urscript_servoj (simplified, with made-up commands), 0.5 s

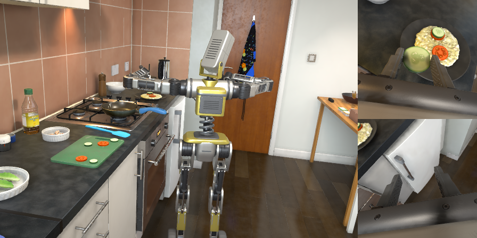R joints 93 49 -87 115 -123 50 47, 541 -89 150, 70 44 -56, 53 -85 0, 60. L joints 99 83 -94 101 -120 47 40, 558 471 148, 81 14 -56, 17 -99 0, 49. Torso joints 486. Base. Camera -1925 252 618, 96 -3 -29, -2 -100 6
right: servoj([1.6225, 0.8611, -1.5146, 2.0121, -2.1542, 0.8667, 0.8247])
right: rq_move(115)
left: servoj([1.7237, 1.4400, -1.6331, 1.7617, -2.0939, 0.8225, 0.6980])
left: rq_move(141)
set_torso([0.486])
set_base([0.000, 0.000, 0.0000])

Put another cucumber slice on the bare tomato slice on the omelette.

right: servoj([1.6228, 0.8560, -1.5133, 2.0138, -2.1596, 0.8721, 0.8315])
left: servoj([1.7250, 1.4448, -1.6304, 1.7671, -2.0998, 0.8310, 0.7053])
set_base([0.032, -0.001, -0.0594])
